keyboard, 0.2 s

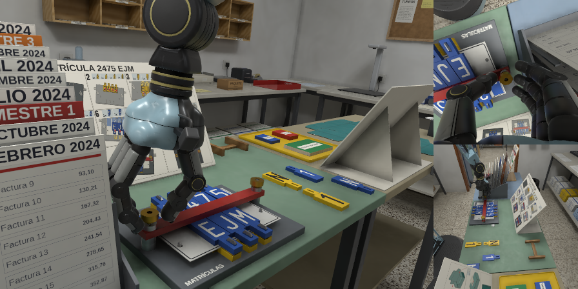R -78 251 470, -11 99 -5, -91 -12 -39, 33, tips 0 -29 176, 30 26 178, 0 27 178, -30 26 178. Base. Camera 335, 3 29 96, 100 -9 0

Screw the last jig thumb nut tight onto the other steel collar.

> a1 w1 q22 x1
